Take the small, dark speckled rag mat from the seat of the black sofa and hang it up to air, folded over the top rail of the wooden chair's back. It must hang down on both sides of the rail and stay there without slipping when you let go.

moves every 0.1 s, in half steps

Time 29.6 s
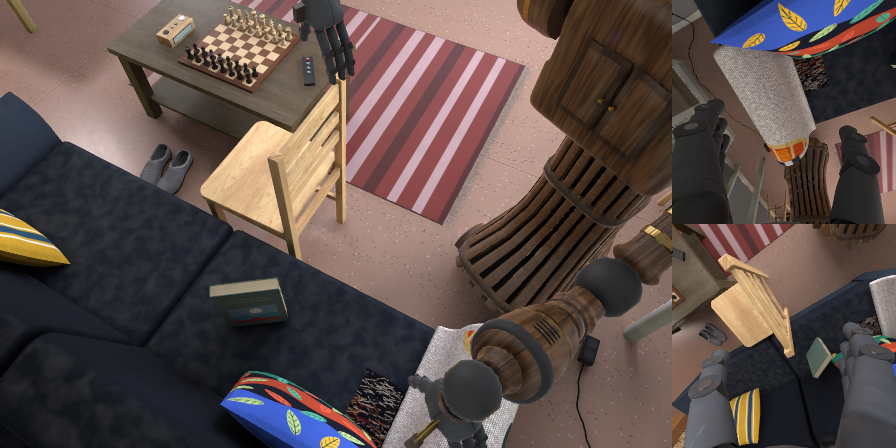C560 R490670457500600500555500417126t500425645i523574647m500574647r477574647e549579509 L540720281500600500445500583126t500576645i523426647m500426647r477426647e609685327

Rt500501500i500499500m500499500r500499500 Lt500499500i500501500m500501500r500501500
R506502493497498499500t500509500i500491500m500491500r500491500 L501500502500502500500t500491500i500509500m500509500r500509500
R517506483492496497500t500512500i500488500m500488500r500488500 L499502503500504500500t500488500i500512500m500512500r500512500
R532514466486492492500t500511500i500489500m500489500r500489500 L497506508500506500500t500489500i500511500m500511500r500511500
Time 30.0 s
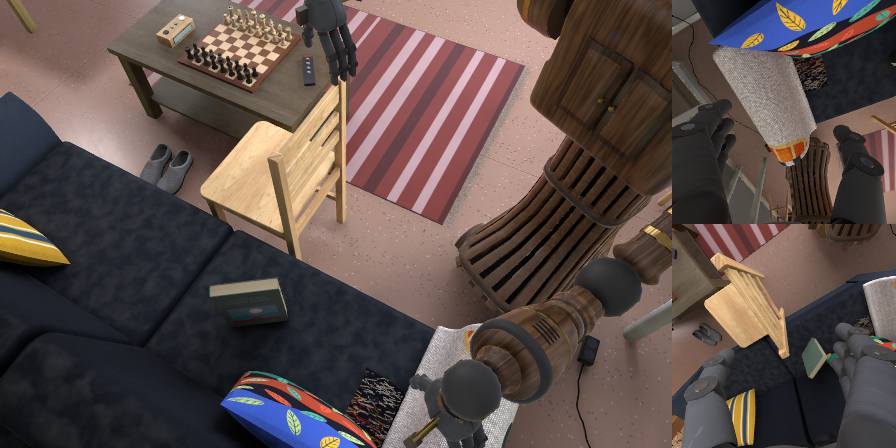C560 R492671454502600496557496418113t500433646i523564647m500564647r477564647e549579509 L540720282500600500447500585114t500567645i523436647m500436647r477436647e609685327

R545520451479490489500t500509499i500490499m500490499r500490499 L494510511500510500500t500491500i500511500m500511500r500511500
R554522439473488485500t500507499i500489499m500489499r500489499 L492516514500514500500t500493500i500511500m500511500r500511500
R561520434470488484500t500506500i500490500m500490500r500490500 L492520518500518500500t500494500i500511500m500511500r500511500
R564516431468490484500t500506500i500495500m500495500r500495500 L489522521500522500500t500494500i500511500m500511500r500511500
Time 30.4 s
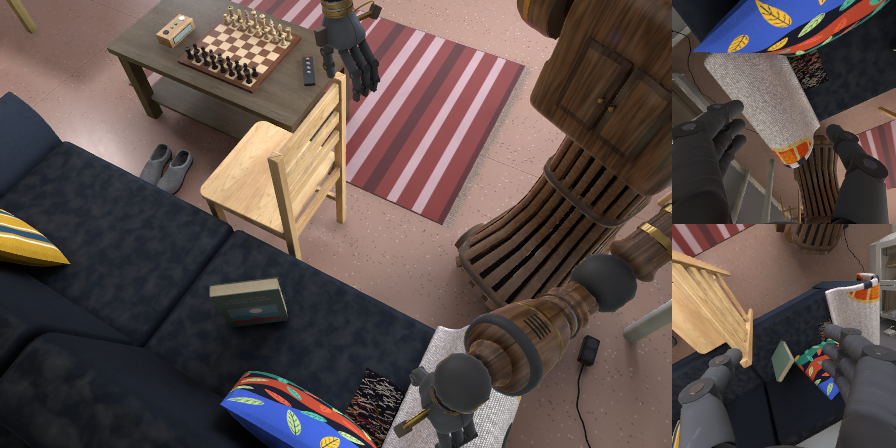C560 R505676440514596477562473426093t500441645i523552647m500552647r477552647e549580509 L538724285500600500457500590094t500559646i523448647m500448647r477448647e609686329

R565512428465492486500t500507500i500497500m500497500r500497500 L487522522500524500500t500493500i500511500m500511500r500511500
R564506431463496486500t500500501i500497500m500497500r500497500 L486524525500524500500t500492499i500511500m500511500r500511500
R560500432463498486500t500510501i500491500m500491500r500491500 L486524525498524501500t500491499i500504500m500504500r500504500
R554496434463500488500t500503499i500499500m500499500r500499500 L486524525498526501500t500491500i500505500m500505500r500505500
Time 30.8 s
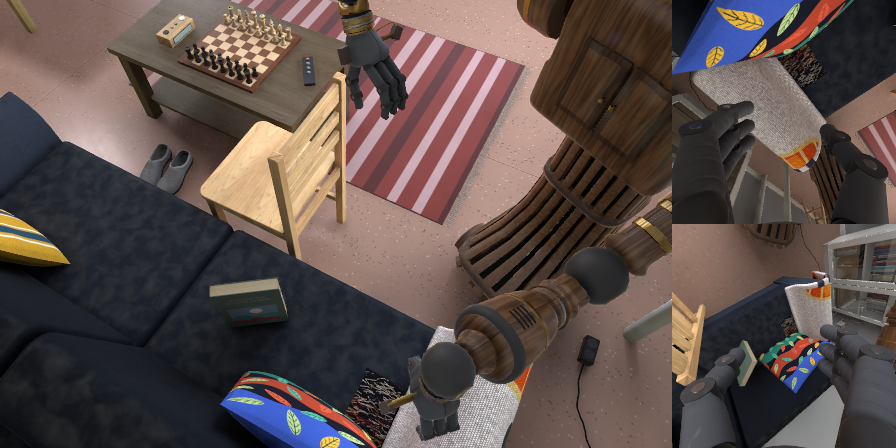C560 R518677424524585453560449439083t500446646i523547647m500547647r477547647e548582510 L535730291500600499475501597076t500551645i523458647m500458647r477458647e607688333

R552492435463504488500t500508499i500497500m500497500r500497500 L488526524500526500500t500490500
R547488437462508491500t500500499i500504500m500504500r500504500 L487526522500524500500t500501500i500501500m500501500r500501500
R537484441463510493500 L488524524500524500500t500493499i500505499m500505499r500505499
R529482446466514494500 L486524525500524500500t500498500i500501500m500501500r500501500
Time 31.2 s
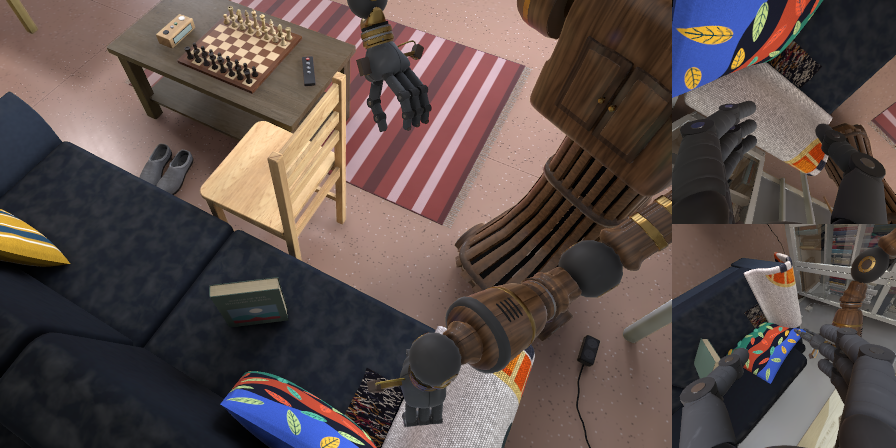C560 R528674410526568431553431451083t500449645i523549647m500549647r477549647e546586512 L532735296500600499494501600067t500546645i523461646m500461646r477461646e606689337

R522480451466520494500 L488524524500524500500t500496500
R512482459470524494500 L485524523501524502500t500497500i500501500m500501500r500501500
R502484467473528495500 L486524525500524500500t500487498i500506499m500506499r500506499
R493488477478530498500 L488524524500524500500t500497500i500500499m500500499r500500499
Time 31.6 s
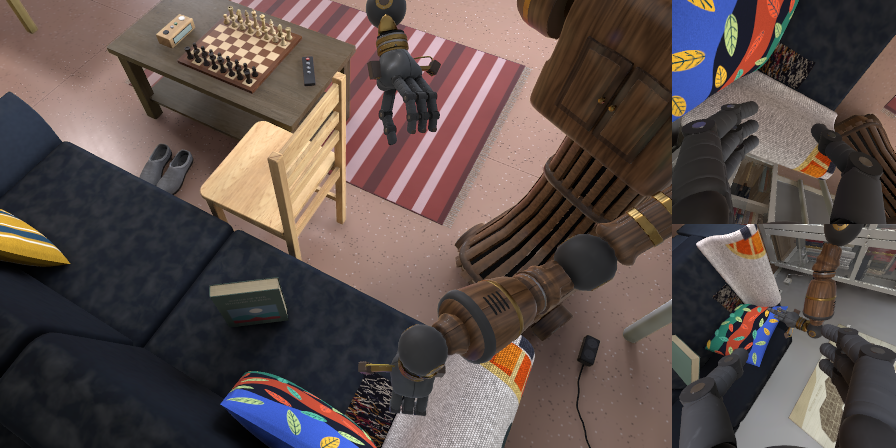C560 R530670401513550415542419458084t500448645i523550647m500550647r477550647e545592518 L529741301500600500513500599057t500539645i523464646m500464646r477464646e605689340

R486492486484534498500 L488524524500526500500i500498500m500498500r500498500
R481500494490536495500 L486524525498526501500
R475508503493534494500 L488524524498524501500i500498501m500498501r500498501
R477508507496528495500 L490520519501520502500
